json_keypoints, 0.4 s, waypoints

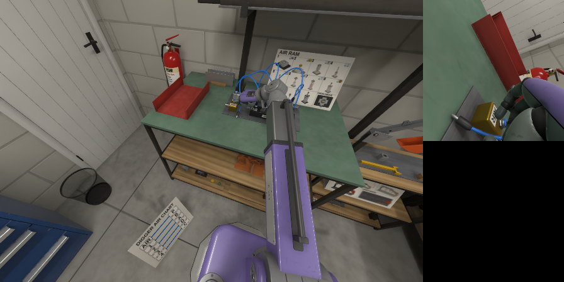R 724 255 899, 42 9 -90, 3 99 11, 9, tips 18 28 104, 18 68 105, 7 37 87, -9 31 79, -18 32 71. Base. Head 20 50. Camera 28 198 1396, 60 22 -77, 34 -94 0
{"arm": {"points": [673.8, 244.5, 1007.2, 724.1, 240.7, 897.3, 724.9, 269.9, 900.7], "thumb": [17.8, 27.9, 104.2], "index": [17.8, 68.0, 105.0], "middle": [6.6, 36.7, 87.2], "ring": [-8.8, 31.4, 78.6], "little": [-18.2, 32.3, 70.6]}, "base": [0.0, 0.0, 0.000], "head": [0.350, 0.874]}

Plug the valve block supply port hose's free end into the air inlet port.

{"arm": {"points": [696.3, 257.0, 1008.2, 737.8, 256.8, 894.6, 738.8, 285.9, 898.7], "thumb": [17.8, 27.8, 104.2], "index": [17.7, 68.1, 105.0], "ring": [-9.1, 31.6, 78.0], "little": [-18.2, 32.9, 70.6]}, "base": [0.0, 0.1, 0.000]}
